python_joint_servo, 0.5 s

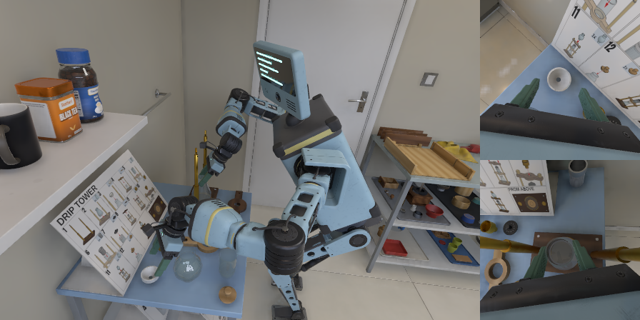R joints 144 1 -105 104 -111 70 -86, 511 97 128, 55 16 -82, 27 -96 0, 48. L joints 123 74 -93 105 64 -72 67, 565 479 64, 39 22 -90, 51 -86 1, 77. Torso joints 271. Base. Camera 302 1025 754, 5 -88 -48, -99 -9 7
right.servo_j([2.513, 0.025, -1.837, 1.809, -1.944, 1.227, -1.506])
right.gripper.move(0.048)
left.servo_j([2.139, 1.292, -1.623, 1.825, 1.115, -1.263, 1.163])
left.gripper.move(0.077)
torso.move(0.271)
base.move(0.000, 0.000, 0.000)

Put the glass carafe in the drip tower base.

right.servo_j([2.500, 0.027, -1.850, 1.808, -1.962, 1.219, -1.502])
right.gripper.move(0.032)
